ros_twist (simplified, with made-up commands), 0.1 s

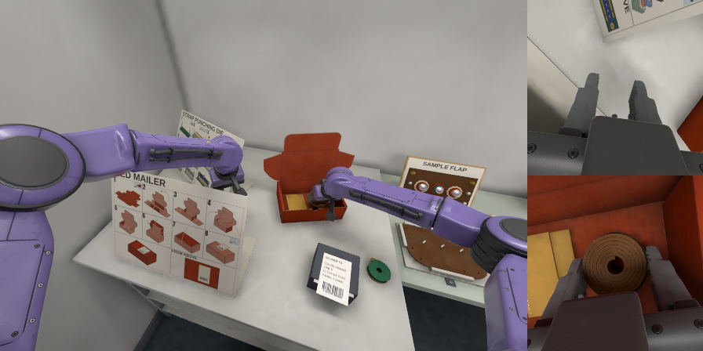R 645 -238 35, 47 2 -88, 4 -100 0, 64. L 607 100 130, 25 10 -96, 35 -94 0, 35. Base. Head -2 42. Camera 135 -4 632, 74 -3 -67, -4 -100 0

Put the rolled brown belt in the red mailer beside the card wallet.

right_twist: {linear: {x: 0.001, y: -0.002, z: -0.004}, angular: {x: 0.00, y: 0.00, z: 0.00}}
right_gripper: {position: 0.053}
left_twist: {linear: {x: 0.000, y: 0.000, z: 0.000}, angular: {x: 0.00, y: 0.00, z: 0.00}}
left_gripper: {position: 0.035}
cmd_vel: {linear: {x: 0.000, y: 0.000}, angular: {z: 0.00}}
head: {pan: 0.00, tilt: 0.00}
